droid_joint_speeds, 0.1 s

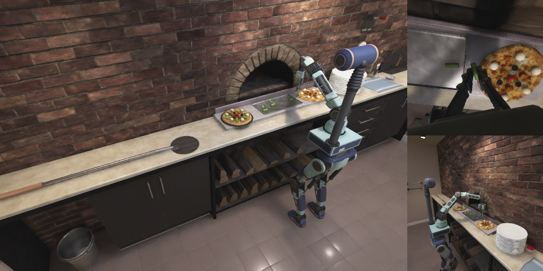R joints -15 47 -55 72 37 80 -61, 592 -148 89, -1 0 -100, 41 -91 0, 14. Torso joints 407. Base. Camera -863 1353 1030, 75 -28 -60, -38 -92 -5

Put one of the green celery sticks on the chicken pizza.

[0.74, 0.40, 0.24, -0.88, 0.07, 0.33, -0.31, 0.91, 0.003, 0.000, 0.000, 0.00]
